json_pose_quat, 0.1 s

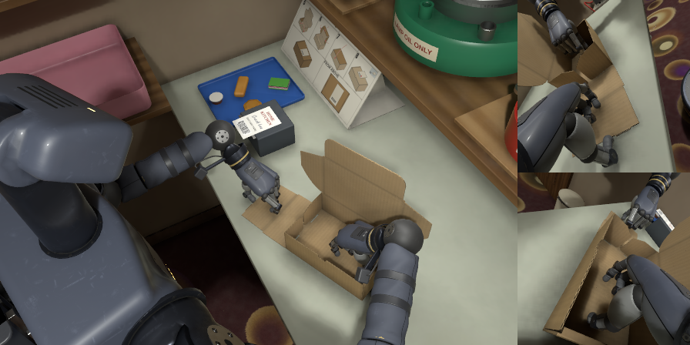R 491 -85 16, 1 0 -100, -11 99 0, 39, tips 15 9 124, 15 83 125, 6 44 73, -10 41 65, -21 39 59. L 454 176 0, 2 -10 -100, -18 98 -10, 32, tips 16 -14 107, 16 -79 108, 7 -43 74, -10 -40 66, -22 -39 59. Base. Camera 42 -448 1064, 35 52 -78, 76 -65 -10
{"right": {"position": [0.491, -0.085, 0.016], "rotation": [0.004, -0.054, 0.999, 0.001], "gripper": 0.039, "thumb": [0.015, 0.009, 0.124], "index": [0.015, 0.083, 0.125], "middle": [0.006, 0.044, 0.073], "ring": [-0.010, 0.041, 0.065], "little": [-0.021, 0.039, 0.059]}, "left": {"position": [0.454, 0.176, 0.000], "rotation": [0.005, -0.092, 0.995, -0.049], "gripper": 0.032, "thumb": [0.016, -0.014, 0.107], "index": [0.016, -0.079, 0.108], "middle": [0.007, -0.043, 0.074], "ring": [-0.010, -0.040, 0.066], "little": [-0.022, -0.039, 0.059]}, "base": [0.000, 0.000, 0.000]}

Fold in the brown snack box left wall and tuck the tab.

{"right": {"position": [0.490, -0.088, 0.002], "rotation": [0.000, -0.053, 0.999, -0.002], "gripper": 0.046, "thumb": [0.015, 0.005, 0.124], "index": [0.015, 0.088, 0.125], "ring": [-0.010, 0.041, 0.064]}, "left": {"position": [0.456, 0.170, -0.001], "rotation": [0.003, -0.091, 0.995, -0.052], "gripper": 0.030, "thumb": [0.016, -0.016, 0.107], "index": [0.016, -0.078, 0.108], "ring": [-0.010, -0.040, 0.065], "little": [-0.021, -0.039, 0.059]}}
